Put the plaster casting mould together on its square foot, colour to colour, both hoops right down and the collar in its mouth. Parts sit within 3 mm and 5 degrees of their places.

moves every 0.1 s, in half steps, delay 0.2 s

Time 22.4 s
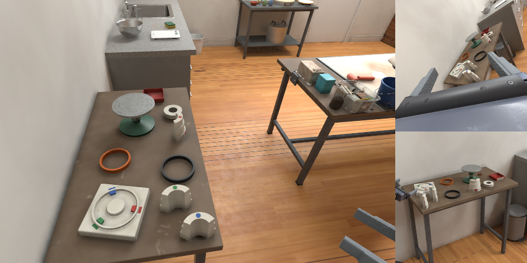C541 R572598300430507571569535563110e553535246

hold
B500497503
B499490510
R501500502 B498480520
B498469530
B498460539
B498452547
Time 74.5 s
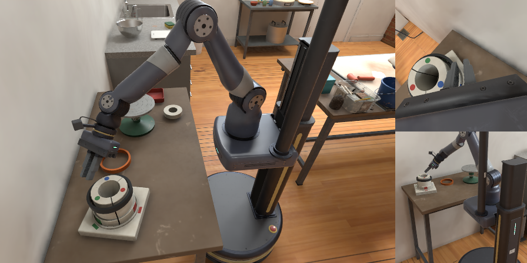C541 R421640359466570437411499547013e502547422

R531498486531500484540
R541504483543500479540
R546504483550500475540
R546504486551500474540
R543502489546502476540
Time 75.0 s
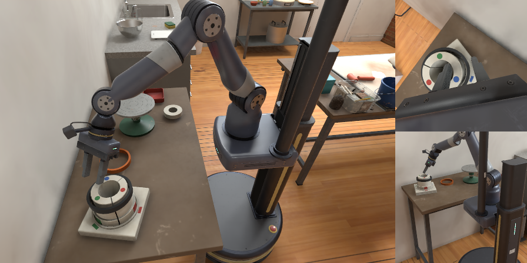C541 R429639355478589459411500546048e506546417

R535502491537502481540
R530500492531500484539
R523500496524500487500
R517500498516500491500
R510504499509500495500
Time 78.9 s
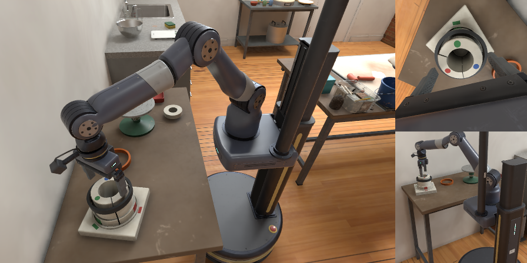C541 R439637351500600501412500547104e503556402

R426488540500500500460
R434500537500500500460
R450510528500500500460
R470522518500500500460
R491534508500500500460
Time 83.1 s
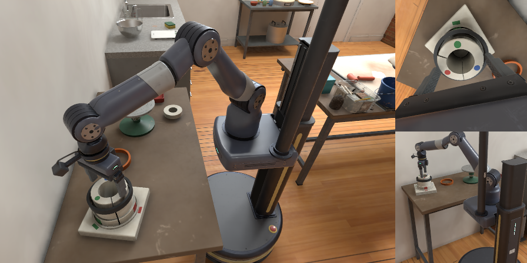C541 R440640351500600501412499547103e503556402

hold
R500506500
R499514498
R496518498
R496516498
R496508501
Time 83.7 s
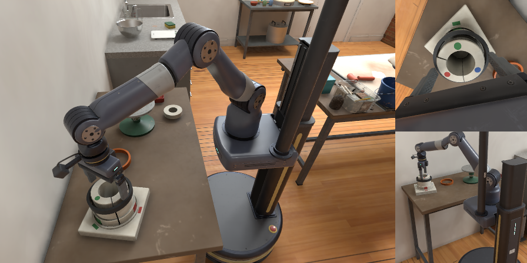C541 R440642350500600501412499547110e502557401

R495500504
R497498505
hold
hold
R502498496500498500500
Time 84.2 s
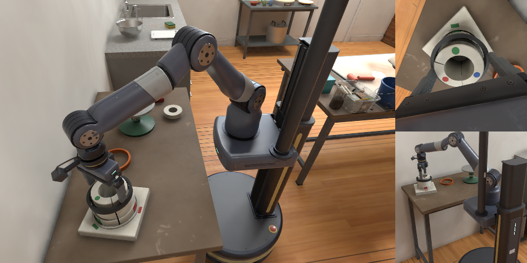C541 R438644350500600501412499547110e501559400

R499496487499494498500
R496498480498486494500
R492500475496478493500
R489502475496476493500
R492502478496480493500
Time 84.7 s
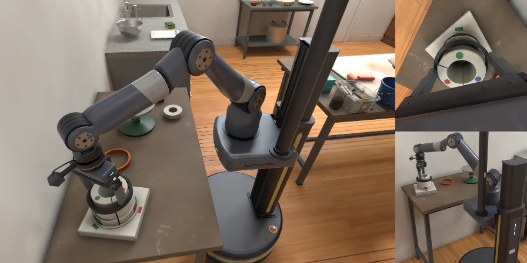C541 R437644347503600500409502540110e500561399

R495504488498488491500
R499506496496494490500
R500506500496498493500
R501504502498500494500
hold
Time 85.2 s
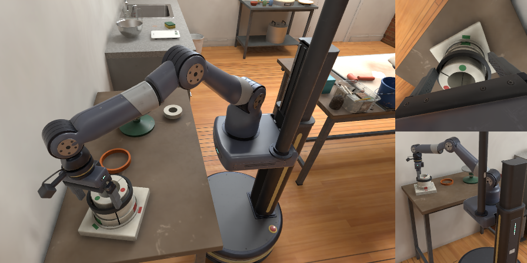C541 R435646342511599498405511528110e494569395

hold
hold
R501498502500500500489
hold
hold
hold
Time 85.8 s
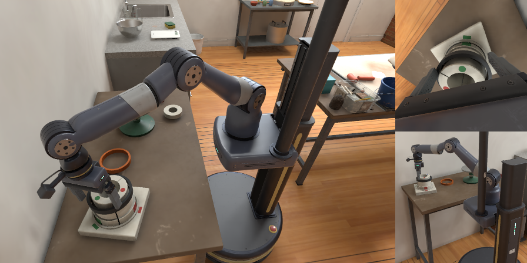C541 R435647342513599497405513528106e493571395

hold
hold
hold
hold
R503498503500498500511
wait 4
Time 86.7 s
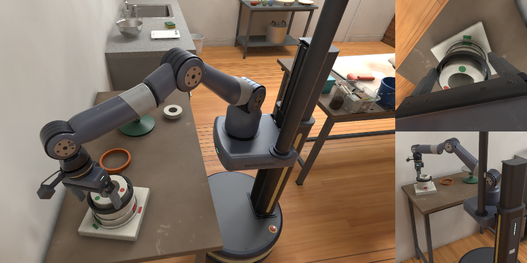C541 R435647342513599497405514527110e493571395

hold
R501494504500502503500
R501490504501502507500
R504486507504506510500
R506486513504510510500
R511484522504514510500
R515486529502520509500
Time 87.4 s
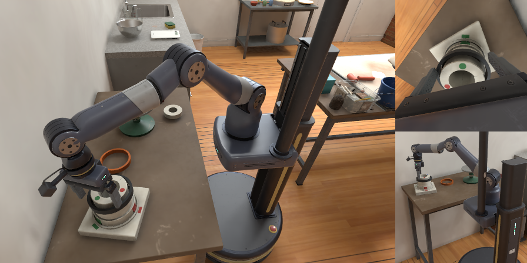C541 R436645343508600498405508531110e495568396

R516488531502520509500
R517490528502516506500
R514492519501510504500
R508496512501506502500
R505496509501504502500
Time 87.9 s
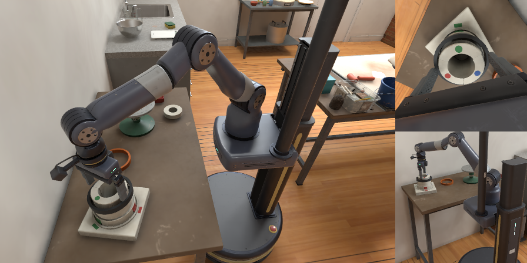C541 R439642350500600500411500545110e501558401

hold
hold
hold
R501506502
R501514502
R501520502
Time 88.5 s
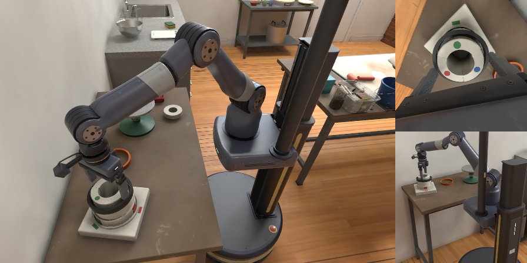C541 R440642351499600501412499547110e503556402

R501520502
R501518502
R501518502
R500516503
R500512503
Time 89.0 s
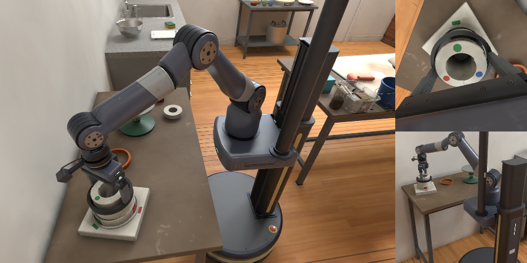C541 R440647351500600501412500547110e502558400

R500508503
hold
hold
R502496506
R504492510
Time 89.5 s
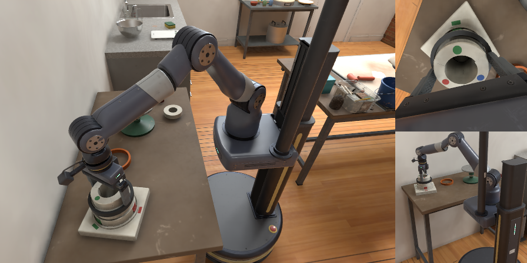C541 R440649350500600500412500547110e501559400

R510492521
R514496528
R514500525
R511506519
R505514512
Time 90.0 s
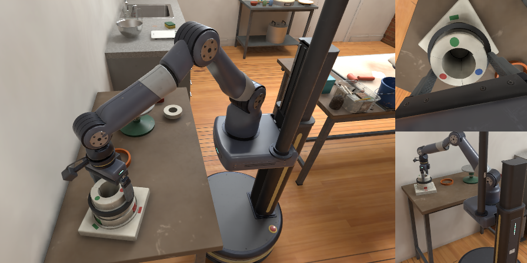C541 R442648354499600501412499547110e503556402

R502518506
R501526504
R501528504
R501528504
R501534504
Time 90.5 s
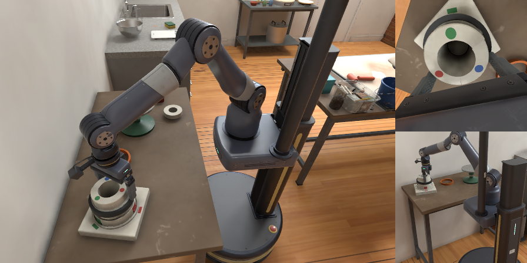C541 R443651356499600500412499547110e503555403

R501534504
R501520504
R501516504
hold
hold
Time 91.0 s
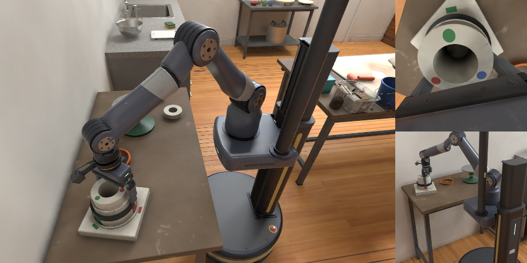C541 R443655356499600500412499547110e502556403

R501502504
R501488504
R501462504
R501438502
R503430503
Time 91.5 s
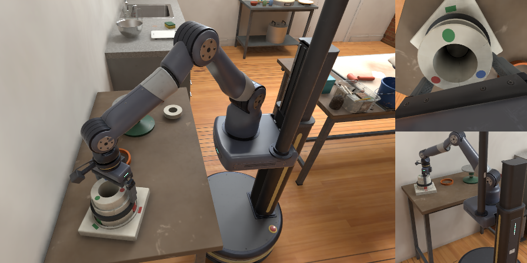C541 R443654356500600501412499547110e502556403

R502436506497502500460
R497446518490506504460
R494460532482510510460
R491476550473516518460
R487488564464520523460
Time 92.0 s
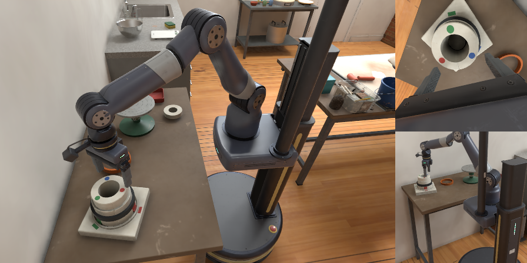C541 R442637359497600495413500550093e507550408

R484502573460522527460
R484514573461522529460
R484522570464522529466
R484526564470520526500
R486528554477518523500
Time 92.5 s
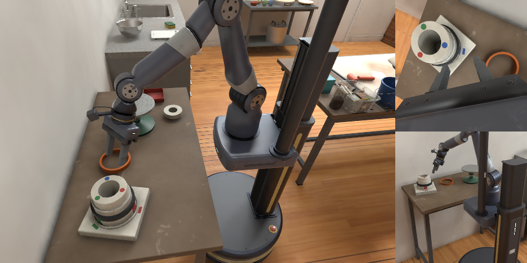C541 R439638376471589466424500565048e518538425

R490526540483514517500
R495526534488510513500
R495524528492508512500
R496524522494506511500
R497526521492506509500
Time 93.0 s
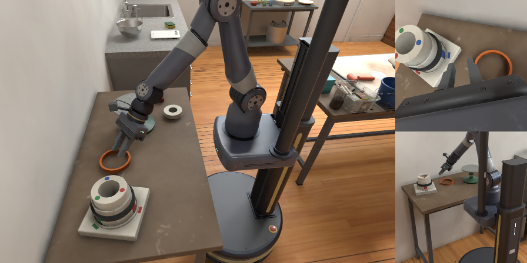C541 R436645388451575456434500575028e518537431

R497530521491506508500
R496538520492506509500
R495542518492504509500
R496538514495504507500
R498530510498502504500
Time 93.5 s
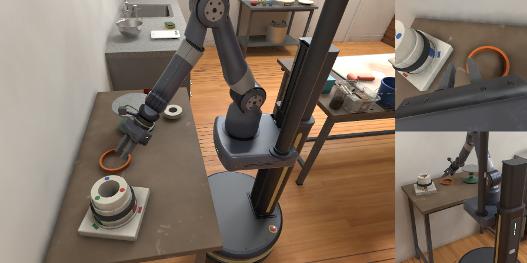C541 R435654393442567454438500578028e510540431

R501520504
R501512502
R501506502
hold
hold
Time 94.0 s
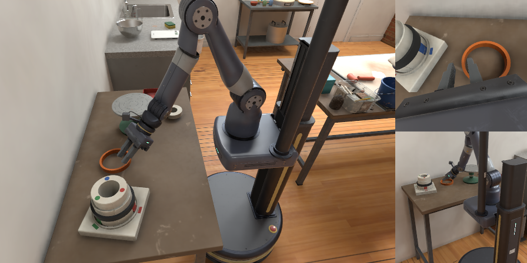C541 R434661395440565454439500579028e503545430

R500498500
R497504497
R492514494
R488526492
R486534491
R491534492
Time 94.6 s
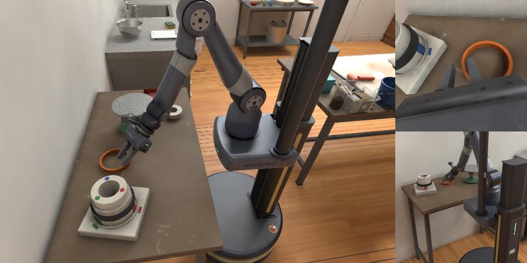C541 R433663394440565454439500579028e501546429

R499528498
R501516502
R501508502
hold
R501500502
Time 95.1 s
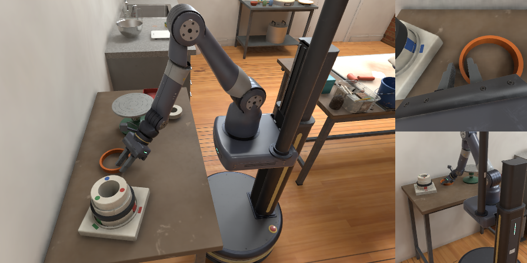C541 R431670392440565454439500579028e494552427

R501500502500500500472
hold
hold
hold
R501498502
hold
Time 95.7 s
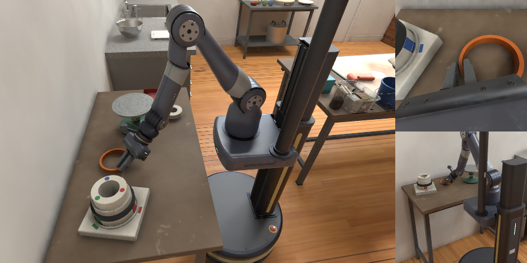C541 R431671392440565454439500579009e494553426

R501496502
R501490502
R501482502
R501470502
R501462502
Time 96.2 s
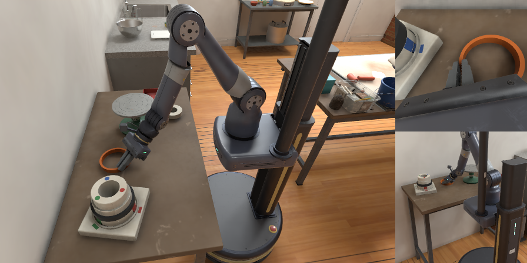C541 R431670392440565454439500579006e494552427

R501464502
R501472502
R501482502
R501488502
hold
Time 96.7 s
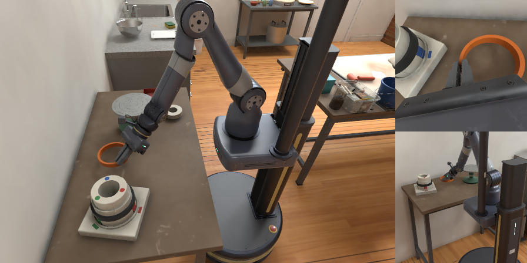C541 R431662392440565454439500579006e501547429

hold
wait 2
R500488500
R502474499
R506454489498496501500
R513438478498492501500
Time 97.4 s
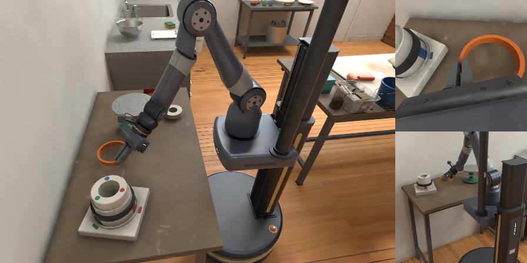C541 R431660392440565454439500579006e502545429

R520426459500484500500
R527418437500476500500
R535424422500472500500
R541432411500466500500
R545446402499462498500
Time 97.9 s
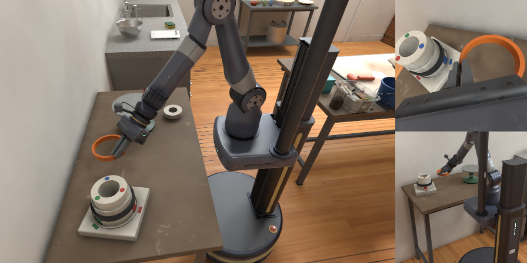C541 R436641381447565446428500570006e519536430

R546460401499462498500
R544474408499464498500
R539486420499468498500
R531500435500474500500
R526512451500480500500
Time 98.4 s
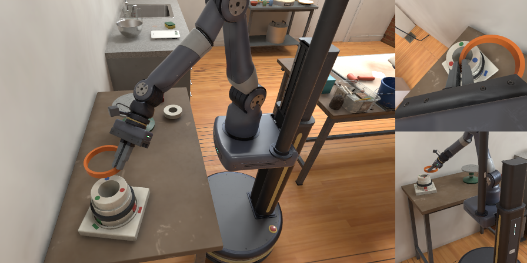C541 R447630357466566432411500545006e522536427

R518520469499488498500
R510522484499492498500
R505516493
R502510499
R501504502
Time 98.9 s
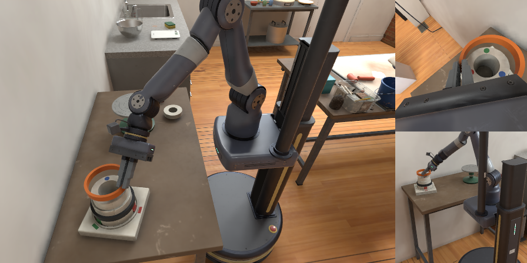C541 R452634344479566428404501529006e518539421

hold
hold
hold
R500504503
R500510503
R500514503
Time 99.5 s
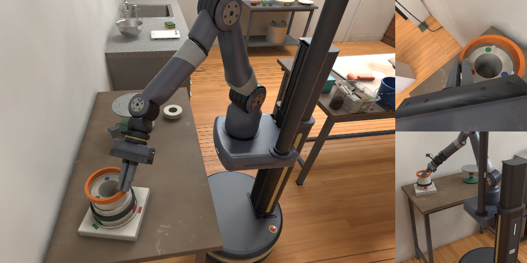C541 R453636344479566428404501529006e517539420

R501512504
R503508503
R501504502
hold
hold
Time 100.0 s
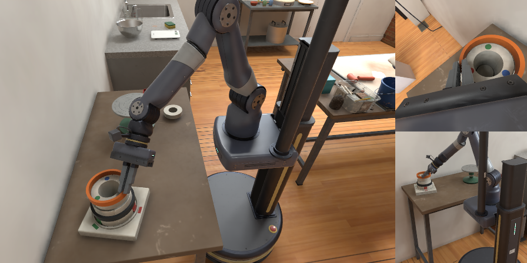C541 R452639344479566428404501529006e515540419

hold
R501500502500500500519
hold
hold
hold
hold
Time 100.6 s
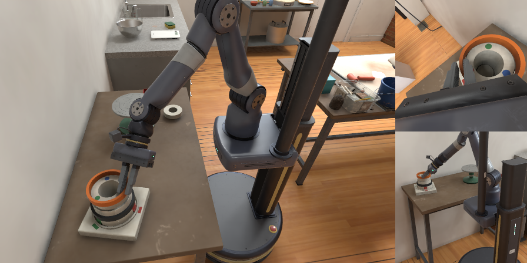C541 R452639344479566428404501529022e515540419

hold
R501494502
R501484502
R500478503
R494476505
R485482508500500500540
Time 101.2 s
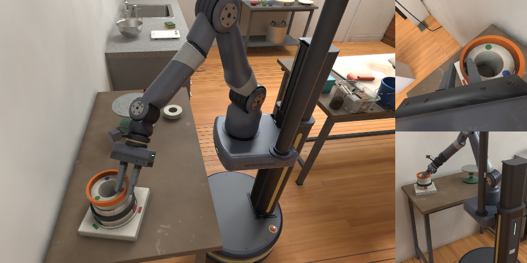C541 R452638344479566428404501529025e516540419

R474490510500500503540
R466496513500500503540
R463498516500500500540
R465498515500500500540
R468498512498500501540
